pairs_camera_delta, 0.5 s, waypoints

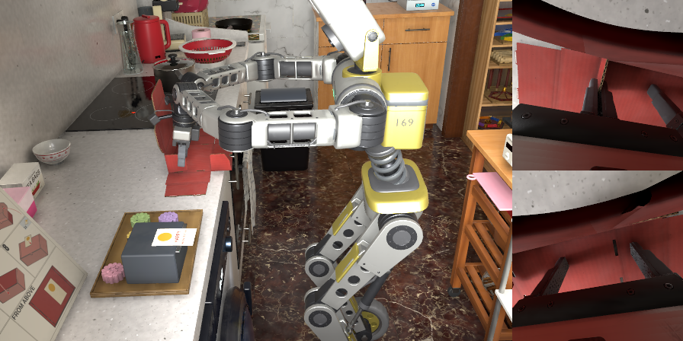R -225 -81 1593, -17 87 46, -1 -47 88, 100. L -217 -26 1444, -12 88 46, -2 -47 88, 3. Base. Camera 684, -5 -88 -47

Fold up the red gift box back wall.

R: position x=-1 y=+16 z=+12 rotation rx=+1.5 ry=+1.8 rz=+0.3 grip=+1 | L: position x=-3 y=+33 z=+19 rotation rx=+0.2 ry=+0.7 rz=-0.9 grip=+1 | base forward=+0 left=+0 turn_left=+0.0
